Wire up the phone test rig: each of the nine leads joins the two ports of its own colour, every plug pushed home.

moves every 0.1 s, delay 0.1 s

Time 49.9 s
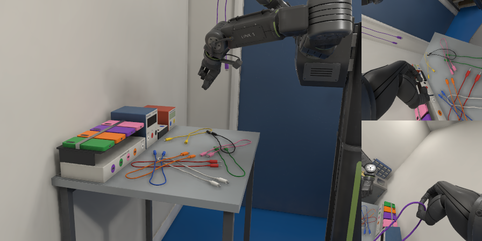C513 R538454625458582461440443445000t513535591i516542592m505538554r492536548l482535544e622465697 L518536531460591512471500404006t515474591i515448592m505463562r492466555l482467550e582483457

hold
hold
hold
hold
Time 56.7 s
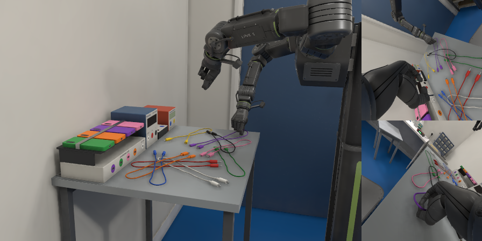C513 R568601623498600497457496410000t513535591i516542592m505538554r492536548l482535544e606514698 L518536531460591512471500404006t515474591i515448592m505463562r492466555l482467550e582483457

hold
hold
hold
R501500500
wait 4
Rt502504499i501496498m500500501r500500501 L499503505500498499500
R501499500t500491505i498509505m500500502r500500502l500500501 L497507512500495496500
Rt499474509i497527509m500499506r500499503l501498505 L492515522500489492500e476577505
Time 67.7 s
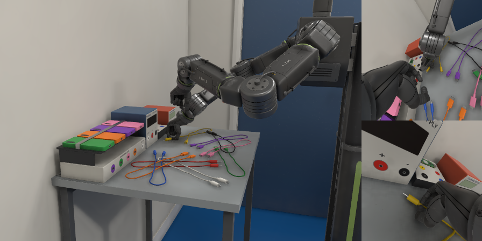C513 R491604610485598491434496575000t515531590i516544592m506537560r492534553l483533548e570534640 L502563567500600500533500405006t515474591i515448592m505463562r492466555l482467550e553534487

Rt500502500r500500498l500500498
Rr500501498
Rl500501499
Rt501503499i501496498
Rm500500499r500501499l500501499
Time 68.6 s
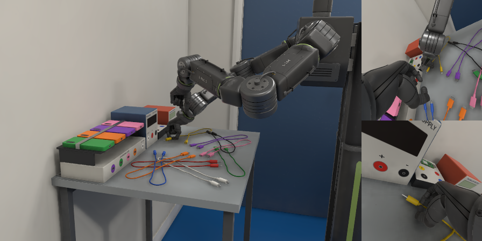C513 R491602610485598491435497576000t514531590i516545592m506538555r492535549l482534545e570534641 L502563567500600500533500405006t515474591i515448592m505463562r492466555l482467550e553534487

R510461518495513497500m500499501r500500501l500500501e495479526
R515454530492521496500t500503499e492463535
R520455542489528494500m500499502e491446541
R525461551488533494500e495440543
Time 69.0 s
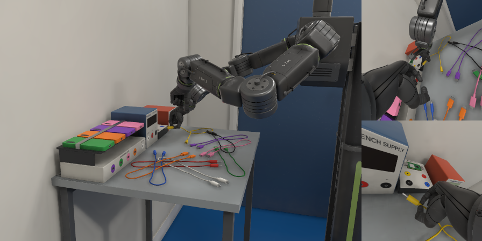C513 R495589618486598486451505587000t514530590i516545592m506536556r492535550l482534546e568523652 L502562567500600500533500405006t515474591i515448592m505463562r492466555l482467550e553534487

R529473558487535494500i501496498e502447543
R531488561486535495500t501504498m500501499l500500499e510459542
R531505561486535496500t501505498i501495497r500500499e515472538
R529520558486535498500m500501498e514482530
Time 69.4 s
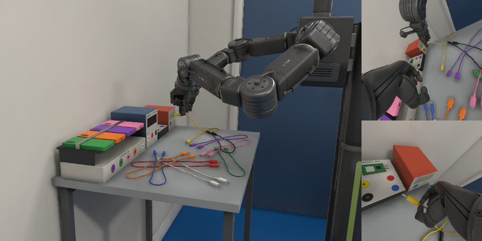C513 R504583637483596477489521597000t515531590i516544592m506537556r492535550l482534545e570508667 L502562567500600500533500405006t515474591i515448592m505463562r492466555l482467550e553534487

R525530552487532499500r499500498l500500499e513494523
R518532544488528500500e513506518
R509528534491521500500e508513509
R500520524494514500500t501504499i501496498
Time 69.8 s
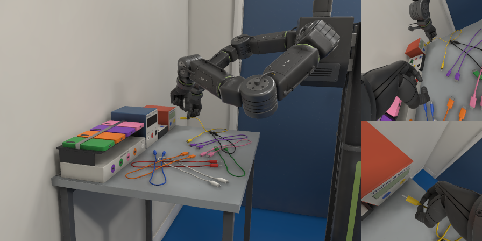C513 R510593652475592470521535591000t515531590i516544592m506538555r491535548l482534544e575508674 L502562567500600500533500405006t515474591i515448592m505463562r492466555l482467550e553534487

R495511515497508500500t500502499i500497499r500500501
R493505508m500499501l501500501
R494501503t500503499m500499502r500500502
Ri501497498
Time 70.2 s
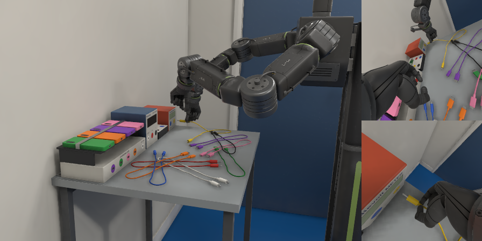C513 R507596656473591470527537589000t514530591i516545592m506537556r491535550l482534545e574511673 L502563567500600500533500405006t515474591i515448592m505463562r492466555l482467550e553534487

hold
hold
hold
hold
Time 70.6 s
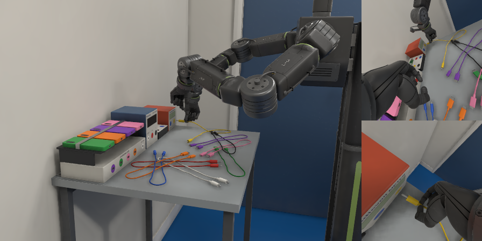C513 R507596656473591470527537589000t514530591i516545592m506537557r491535550l482534545e574511672 L502562567500600500533500405006t515474591i515448592m505463562r492466555l482467550e553534487

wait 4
R500500500500502499500
R499500500499504497500
R498501501499505496500
R497501501499505496500
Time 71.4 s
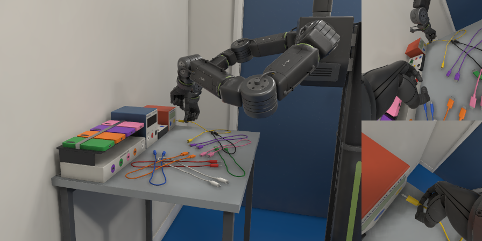C513 R507596656474592470530537588000t514530591i516545592m506537557r491535550l482534545e573512671 L502562567500600500533500405006t515474591i515448592m505463562r492466555l482467550e553534487

R497500501499504497500
R496499502499503498500
R497499501
R497499501
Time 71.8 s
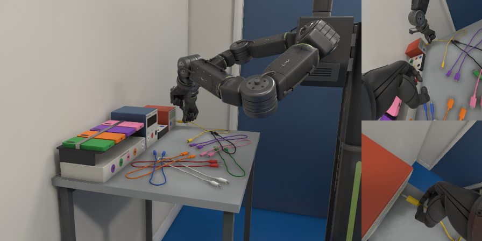C513 R505597656476592470536537586000t514530591i516545592m506537557r491535550l482534545e572513668 L502562567500600500533500405006t515474591i515448592m505463562r492466555l482467550e553534487

R498499501
R498499501
R498499501
R498499501
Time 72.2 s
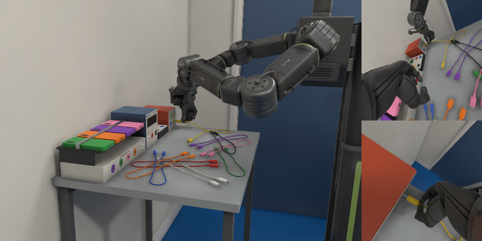C513 R504597657476592470536537586000t514530591i516545592m506537557r491535550l482534545e572513667 L502562567500600500533500405006t515474591i515448592m505463562r492466555l482467550e553534487

R498499501
R497500501
R497500501
R497500501i500496498l500500501
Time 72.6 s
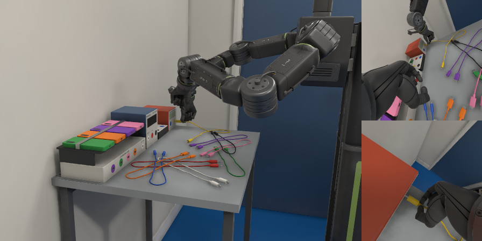C513 R503597657476592470536537586000t513531591i516545592m506537557r491535550l482534545e571514666 L502562567500600500533500405006t515474591i515448592m505463562r492466555l482467550e553534487

R498499501t502504498
Ri501495498m500500499r500500499l500500499
Rt502505498i501495497
Rm500501498
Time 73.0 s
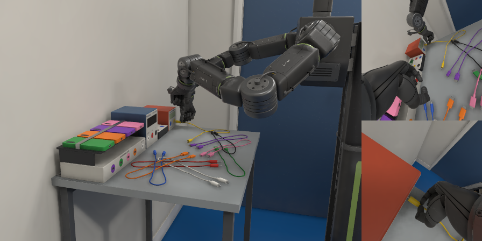C513 R503597657476592470536537586000t514531591i516544592m506537556r491535550l482534545e571514665 L502562567500600500533500405006t515474591i515448592m505463562r492466555l482467550e553534487

Rr500500499
hold
R499499502t501506497i501494496m500500499r500501499l500501499
R498499502t502506497m500500499r500501498
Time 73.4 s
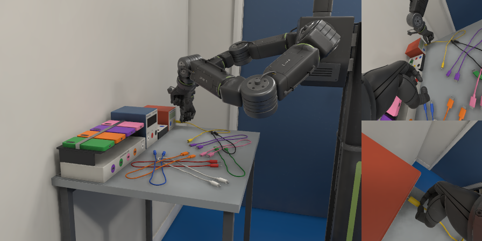C513 R503597657476592470536537586000t514531591i516544592m506538555r491535549l482534544e571514665 L502562567500600500533500405006t515474591i515448592m505463562r492466555l482467550e553534487

R497499502m500500498l500501499
R496499503
R496499503
R495499502
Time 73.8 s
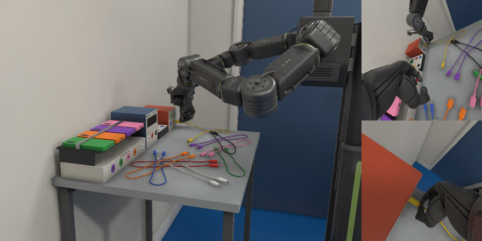C513 R502597657476592470536537586000t513531590i516545592m506538553r491536547l481535543e570515665 L503562567500600500533500405006t515474591i515448592m505463562r492466555l482467550e553534487

R494500501
R494499500
R494498500
hold
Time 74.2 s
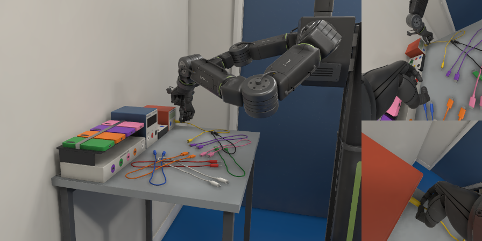C513 R502597657476592470536537586000t513532590i515546592m506537553r491536547l481535543e570515663 L503562567500600500533500405006t515474591i515448592m505463562r492466555l482467550e553534487

hold
R495499502
hold
hold
R496498503
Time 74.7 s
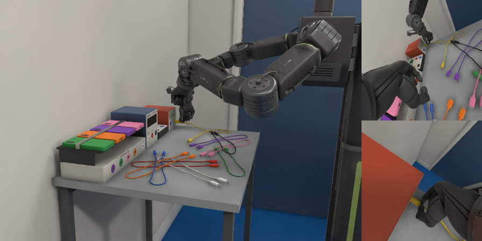C513 R502597657476592470536537585000t513532590i515546593m506537553r491536547l481535543e570515663 L503562567500600500533500405006t515474591i515448592m505463562r492466555l482467550e553534487

R497498503
R497498504
R497499504
R496500504
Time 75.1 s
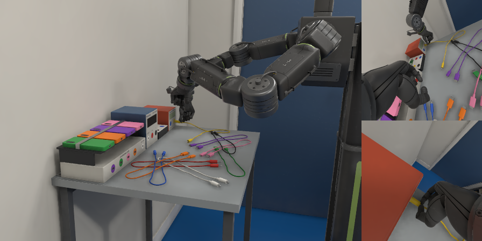C513 R502597657476592470536537586000t513532590i515546592m506537553r491536547l481535543e570515664 L503562566500600500533500405006t515474591i515448592m505463562r492466555l482467550e553534487

R495500503
R494500501
R493499500
R493498501
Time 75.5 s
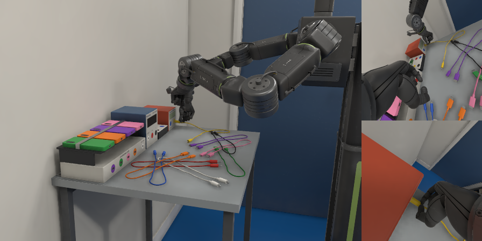C513 R501597657476592470536537585000t513532590i515546592m506537553r491536547l481535543e570516663 L503562567500600500533500405006t515474591i515448592m505463562r492466555l482467550e553534487

R493497502
R494498504
hold
R495500504
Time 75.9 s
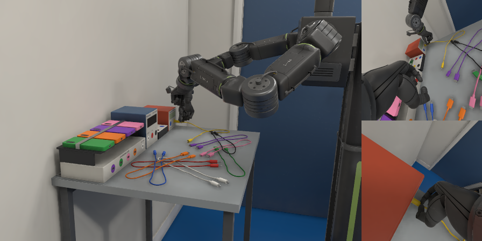C513 R501596658476592470536537585000t513532590i515546592m506537553r491536547l481535543e570516663 L503562567500600500533500405006t515474591i515448592m505463562r492466555l482467550e553534487

R496501503
R496501502
R496500501
hold
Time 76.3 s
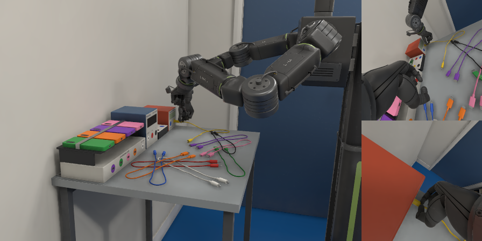C513 R500596658476592470536537585000t513532590i515546592m506537553r491536547l481535543e570516662 L503562566500600500533500405006t515474591i515448592m505463562r492466555l482467550e553534487

R496500501500500500500
hold
hold
hold
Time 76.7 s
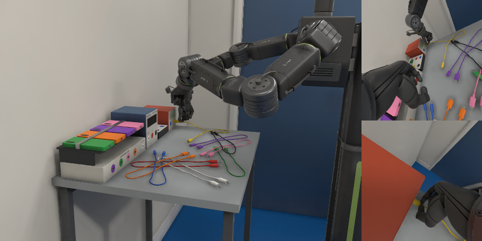C513 R500596658476592470537537585000t513532590i515546592m506537553r491536547l481535543e570516662 L503562567500600500533500405006t515474591i515448592m505463562r492466555l482467550e553534487

R498500501t501502499i501496498 L500504505500498500500
R499500501t500501500i500499500 L501510510500494500500
R501500500t500499500i500501500 L503520520500487500500
R503499499t500498500i500502500 L505530530501481501500
Rt500497500i500503500 L507539539501475501500
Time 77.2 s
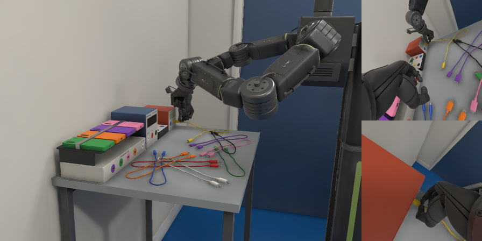C513 R500596658476592470536537585000t513532589i515547592m506537553r491536547l481535543e570515663 L503568572500600500544500410006t515474591i515448592m505463562r492466555l482467550e553538491

R505497500t500496500i499503500 L509544545501471502500
R509490502t501495500i499506499m500499504r500498502l501499502 L510546548501469502500
R513481503i499504499m500499506r500498503l500499503 L510546548502470502500
R518469503t501498501m500499507r500499505l501498504e509473524 L509541543502473502500
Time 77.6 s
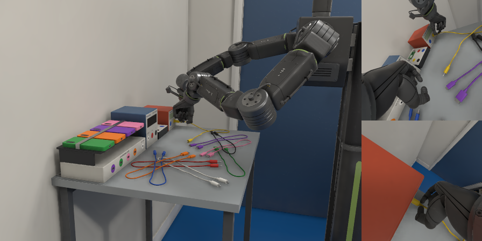C513 R502594658476592470536537586005t514527589i515553592m506536556r491534549l482534545e571513667 L505584587499600501571501430006t515474591i515447592m505463562r492466555l482467550e556550504

R521462501m499500505r500499504l500500503e509463524 L508535537501477502500
R521461499m499500504l500500502e508461520 L506525526501483502500
R518467497r500500502e507467514 L505517517500489501500
R512478497r500500502l500500501e504479507 L503509509500494501500
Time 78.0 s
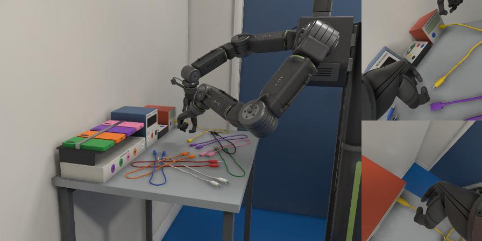C513 R509582658475592470536537586006t514526590i515554592m505536561r492534553l481534548e575500675 L507593597498600502585503447006t515474591i515447592m505463562r492466555l482467550e561558516

Ri500499500
Rr500500502
Rl501500501
hold
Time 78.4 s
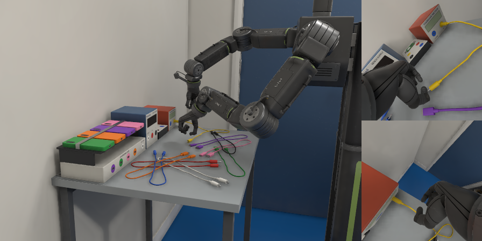C513 R510579658476592470536537585006t514526590i515553592m505536562r492534555l482534549e575498676 L507595598497600501586503449006t515474591i515447592m505463562r492466555l482467550e561558517

hold
Rl500499501 L503502503
L506505508
L510511515500501500500
L513515519500502500500
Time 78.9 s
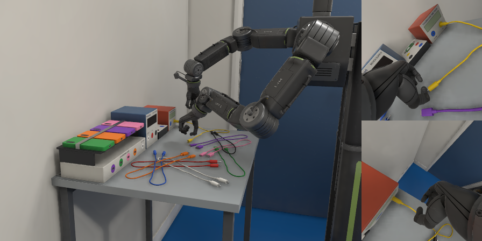C513 R510579658476592470536537585006t514526590i515553592m505536562r492534556l482533550e575498676 L508596600497600502586503449006t515474591i515447592m505463562r492466555l482467550e562559519

L512517517
L509517512
L505514506
L503511502
